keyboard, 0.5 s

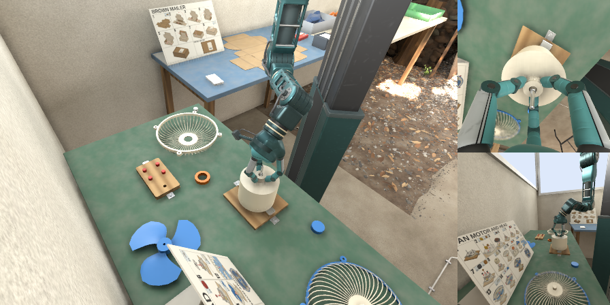R 125 569 497, -1 100 -3, 81 3 58, 26, tips 0 -22 152, 18 11 151, -17 10 151. Base. Camera 1479, 3 69 72, 100 -5 0

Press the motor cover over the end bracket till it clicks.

> r30 s3 z8 thumb 0 -13 3 index 14 8 4 middle -15 9 5
